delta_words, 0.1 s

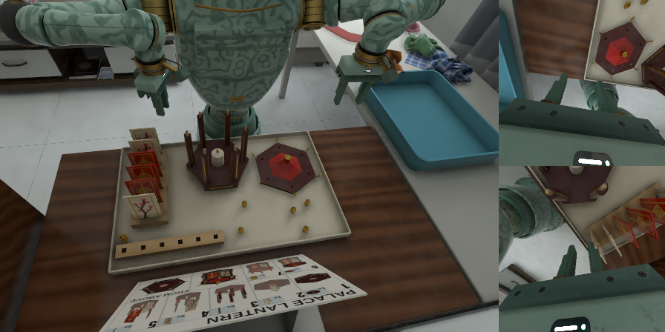R -200 517 566, 1 100 0, -18 0 -98, 22. L 307 471 589, 1 100 0, -99 1 -11, 52. Base. Camera 721, 6 80 59, 100 -7 0

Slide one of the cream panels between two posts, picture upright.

R left 47 down 13 near 20 ccw 17 L right 0 tipaway 0 B500500500
